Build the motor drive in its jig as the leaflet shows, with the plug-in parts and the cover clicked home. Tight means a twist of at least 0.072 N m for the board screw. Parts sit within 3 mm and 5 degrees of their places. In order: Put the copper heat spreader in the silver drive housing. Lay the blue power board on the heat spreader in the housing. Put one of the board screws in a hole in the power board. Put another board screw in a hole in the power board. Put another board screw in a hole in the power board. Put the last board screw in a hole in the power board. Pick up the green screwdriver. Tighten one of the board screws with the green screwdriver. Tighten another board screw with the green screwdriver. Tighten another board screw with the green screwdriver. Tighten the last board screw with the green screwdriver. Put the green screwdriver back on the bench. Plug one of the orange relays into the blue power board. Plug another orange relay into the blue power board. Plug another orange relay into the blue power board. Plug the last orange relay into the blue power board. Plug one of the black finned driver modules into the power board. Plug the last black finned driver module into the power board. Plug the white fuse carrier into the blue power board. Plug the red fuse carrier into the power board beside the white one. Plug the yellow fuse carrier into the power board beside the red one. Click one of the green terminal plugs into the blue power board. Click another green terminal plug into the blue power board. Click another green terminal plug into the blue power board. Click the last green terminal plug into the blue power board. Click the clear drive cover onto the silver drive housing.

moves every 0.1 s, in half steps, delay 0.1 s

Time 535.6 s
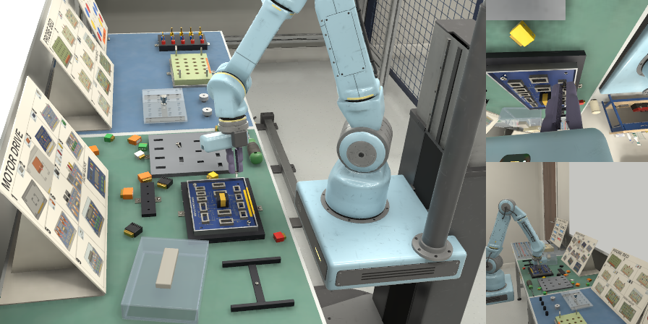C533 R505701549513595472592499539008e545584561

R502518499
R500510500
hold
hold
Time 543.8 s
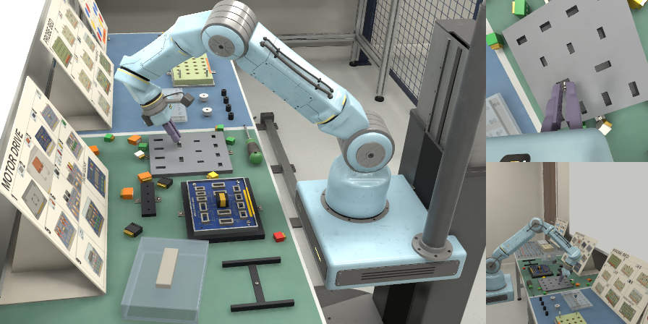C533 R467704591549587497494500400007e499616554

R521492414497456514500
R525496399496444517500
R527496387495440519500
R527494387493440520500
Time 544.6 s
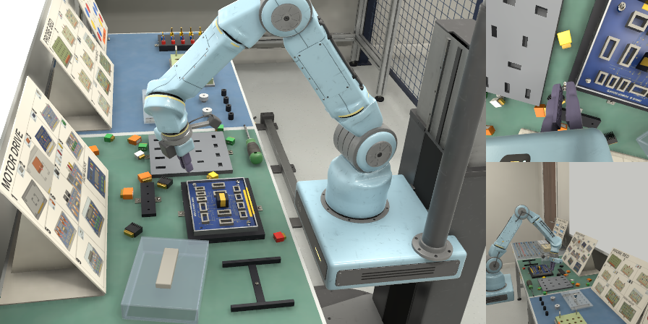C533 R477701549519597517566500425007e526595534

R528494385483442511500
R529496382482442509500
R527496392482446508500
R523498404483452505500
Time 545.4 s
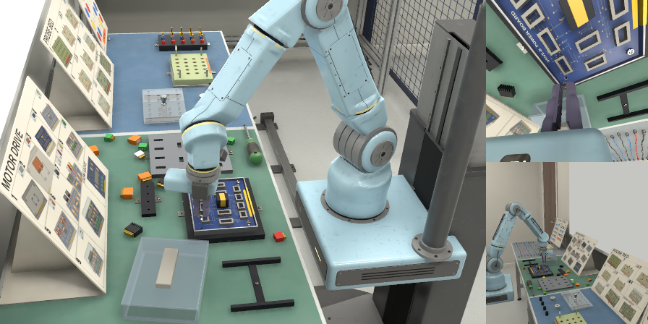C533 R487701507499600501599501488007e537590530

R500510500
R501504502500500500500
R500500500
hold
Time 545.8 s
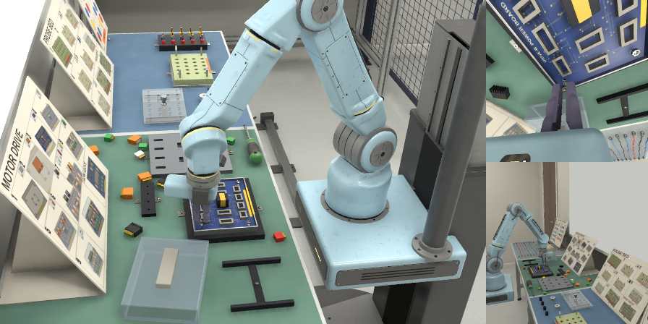C533 R487703507500600500599500489007e536591529

hold
hold
R498504501
R498508501
R500508500
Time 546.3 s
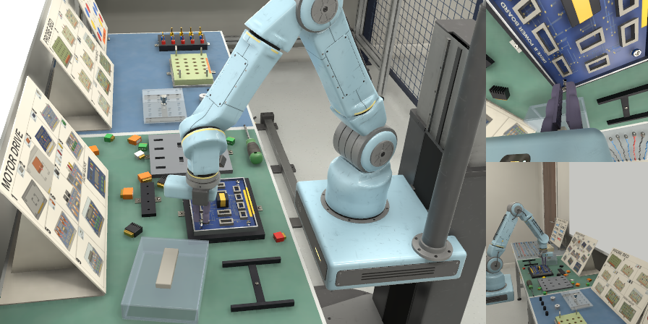C533 R486704507500600500599500489007e535591529

R500508500
R500508500
R500508500
R500506500
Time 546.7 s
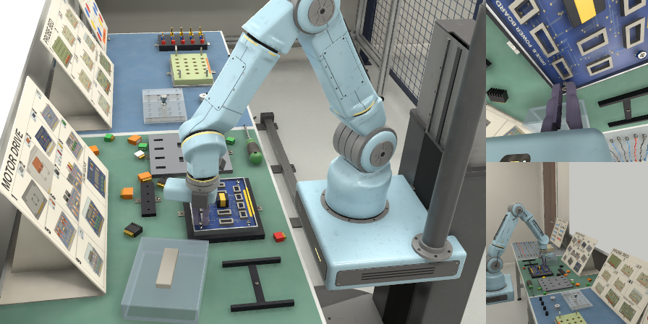C533 R486705507500600500599500489007e534592529

R500504500
hold
hold
hold
R500500500500500500510
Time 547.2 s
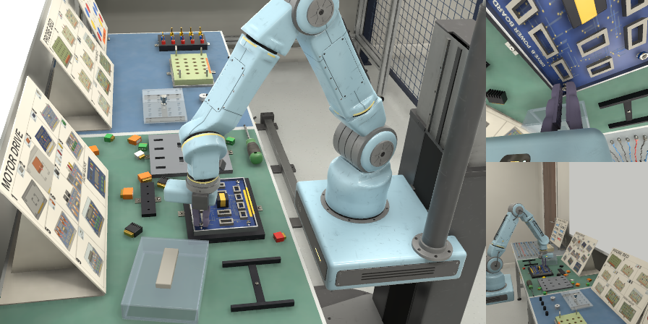C533 R486706507500600500599500489007e534592528

R500500500500500500506
hold
hold
hold
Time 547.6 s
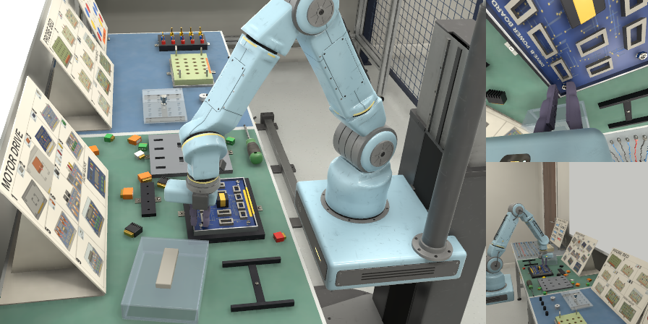C533 R487706507500600500599500489013e534592528

hold
R498494501
R498484501
R500460500
R502440499
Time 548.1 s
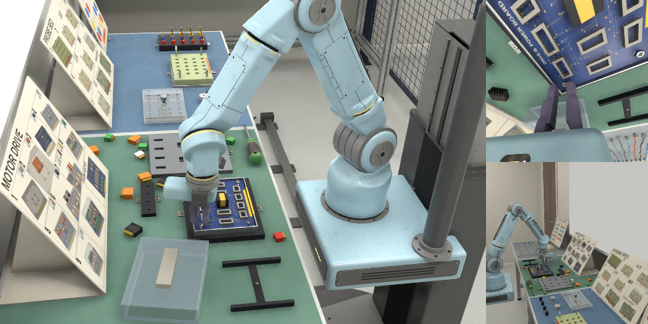C533 R486704507500600500599500489013e534592529

R500430500
R500434500
R500456500
R500476500
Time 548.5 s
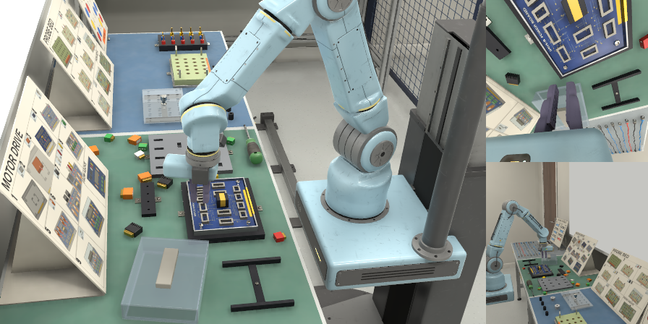C533 R487691507500600500599500489013e543587534

hold
R500498500
hold
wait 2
B500494500
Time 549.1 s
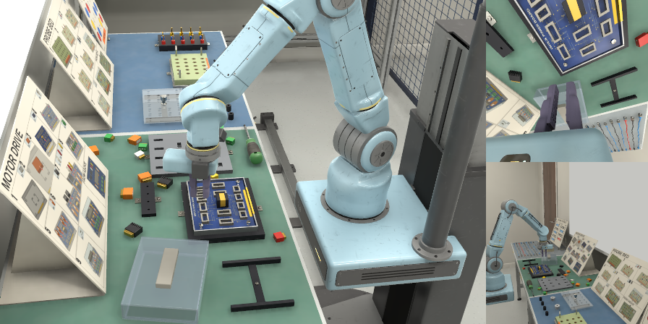C533 R487687507500600500599500489013e544586535

B500484500
B500472500
B500462500
R500500500 B500453500
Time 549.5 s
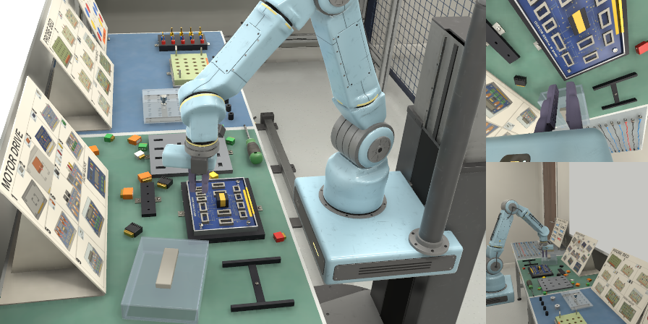C533 R486687513500600500599500489013e543586541

B500446500
B500441500
B500437500
B500438500
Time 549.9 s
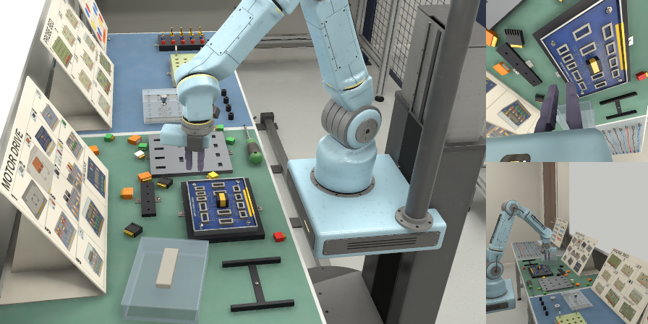C533 R482688536500600500599500489013e540586564

B500439501
B499443501
B499448500
B500455500
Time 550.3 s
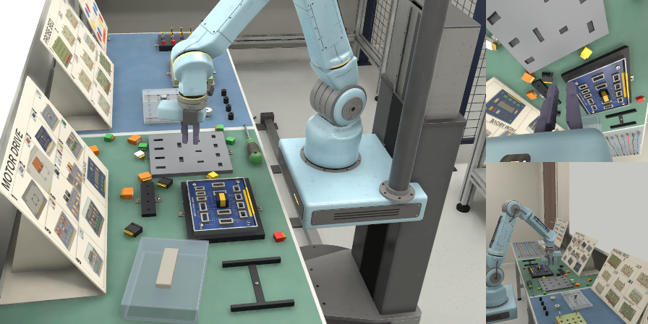C533 R478688563500600500599500489013e536586590

B500463500
B500473500
B500485500
hold
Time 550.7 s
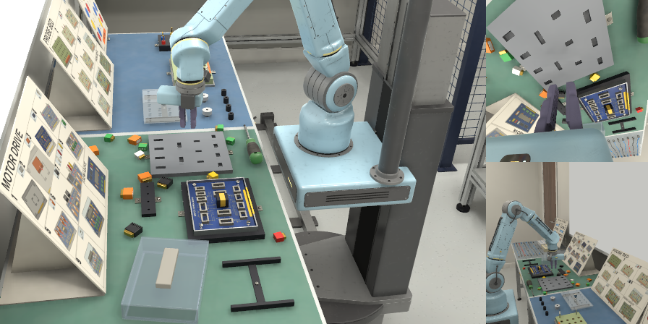C533 R475687579500600500599500489013e533586607

hold
hold
hold
hold
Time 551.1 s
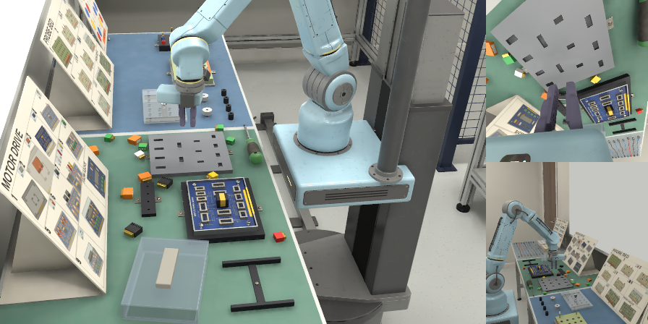C533 R475687580500600500599500489013e533586608

R506502500504498500500
R520504501511496500500
R546512502525492498500
R574520506540488497527
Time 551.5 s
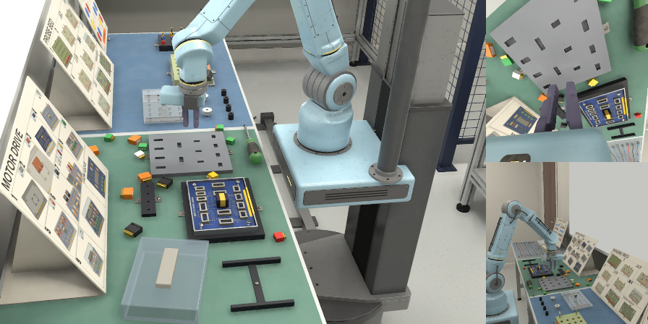C533 R478688580500600506600501491013e534586607

R600524506555486497500
R613526507565482499500
R615526506568480502500
R615526506567480505500
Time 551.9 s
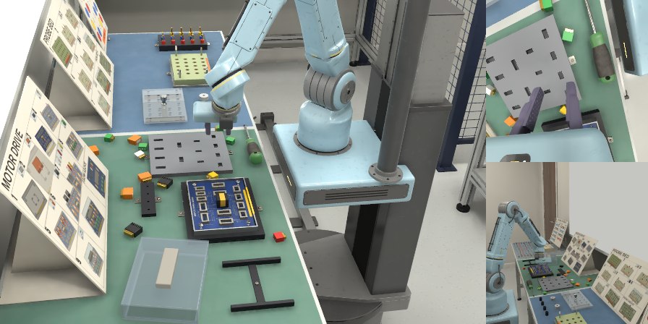C533 R500694581499589546600500503041e539587597

R600524506559482506500
R580524504548486506500
R548534502529492503500
R524540501513496501500
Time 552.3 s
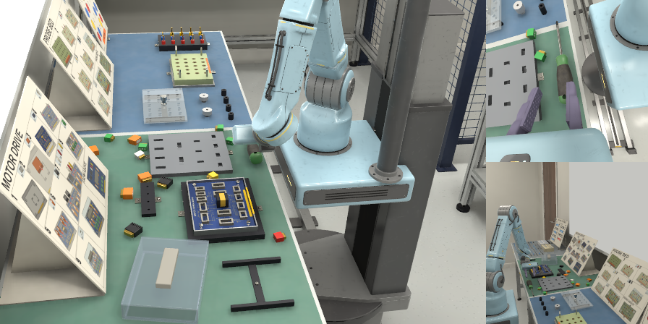C533 R520699582488564576599501515040e543594579

R509532501
R502520499
R500510500
hold
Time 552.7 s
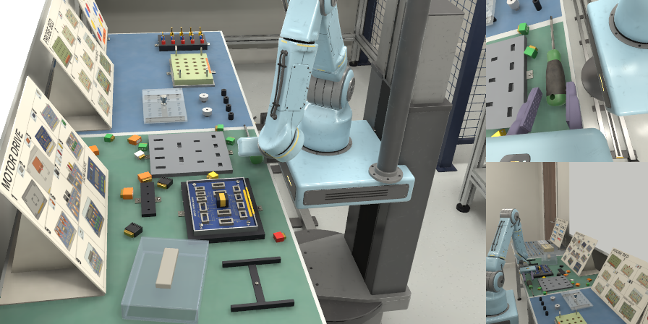C533 R521705582487562578599501516040e542599571

hold
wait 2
R499502503
R500506504
R498516512
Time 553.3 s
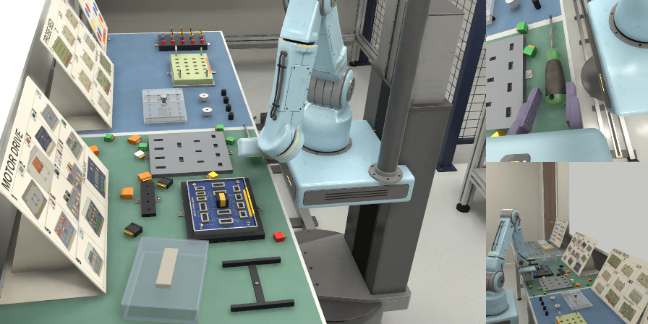C533 R521706582487562578599500516040e542599571

R497522519500502500500
R497520519
R497514514
R496508506
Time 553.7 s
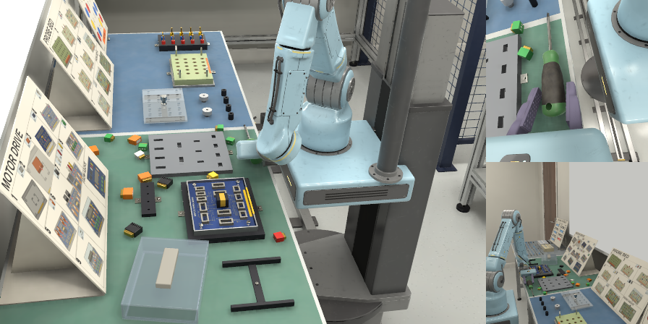C533 R521710585488562578599500515040e540601569

R494502502
R496500500
hold
hold
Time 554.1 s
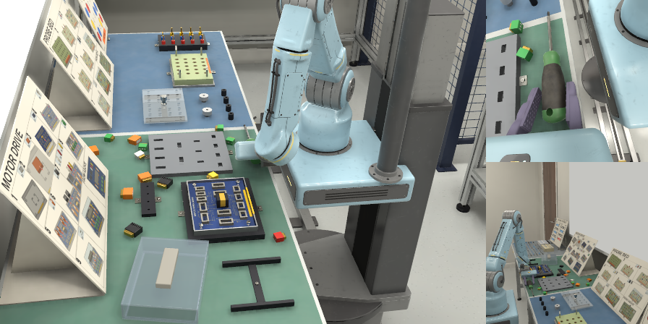C533 R520711586488562578599500515040e539602568

R502500499500500500460
hold
R500500500
hold
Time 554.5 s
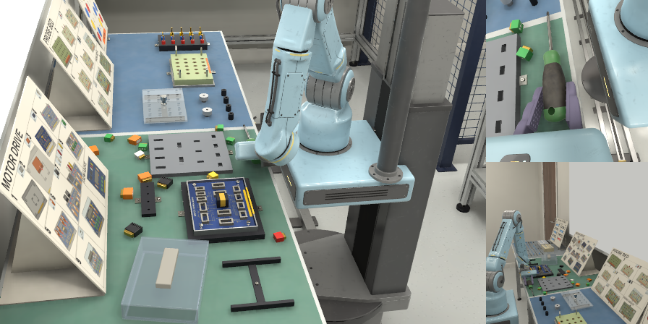C533 R520711586488562578599500515033e539602568

hold
hold
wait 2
R500494500
R500484500
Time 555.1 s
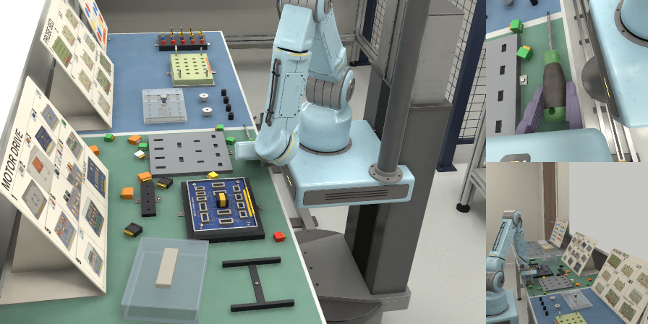C533 R520711586488562578599500515032e539602568

R500462500
R497440499
R490422496493500499500
R475412493481500497500
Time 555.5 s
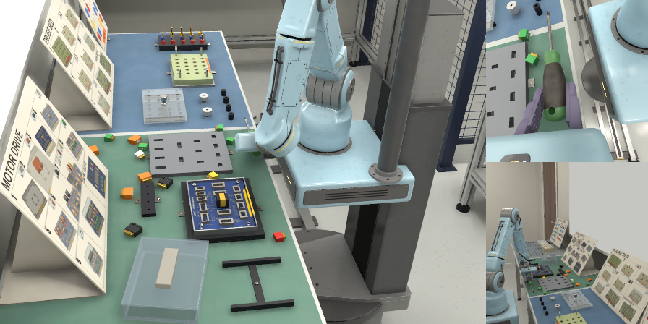C533 R520705586488562578599500515032e542596575

R448418485463500494500
R425432475444500491500
R407444469433500489500
R401450465426502488500
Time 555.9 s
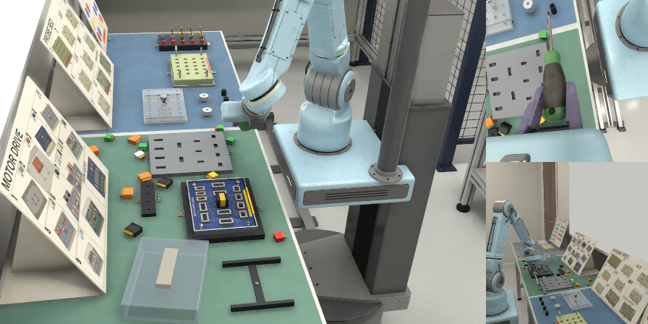C533 R509685582492581558599500515032e547585598

R400456461424502488500
R400456463424500490500
R406458465429500490500
R403456464428502489500
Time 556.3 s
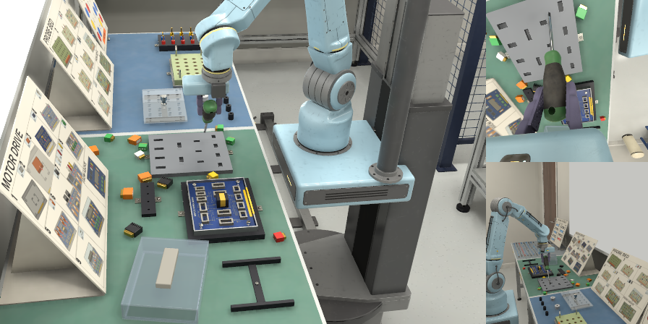C533 R488675575500600506599499515032e546582611

R406456465431502490500
R415458468435500490500e440518506
R434472476447500492500e444518501
R457498485468502496500
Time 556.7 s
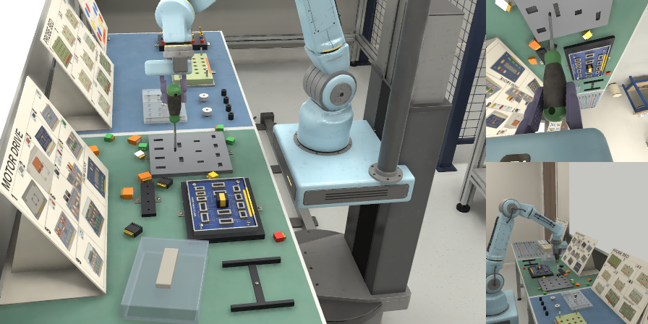C533 R469665568507590457599500516032e535584614

R482516492486502497500
R494522496
R499516498
hold
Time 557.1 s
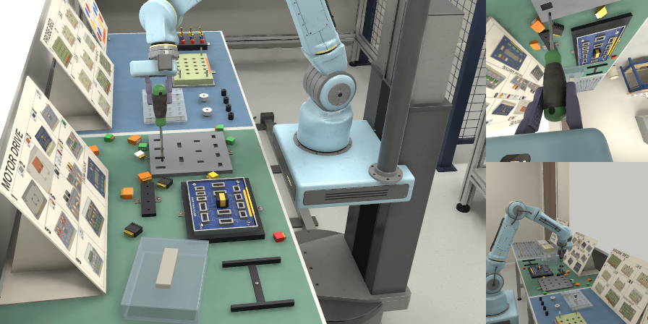C533 R463666566508582444599500515032e528587614

hold
hold
hold
R496506502498500501500
R494510502
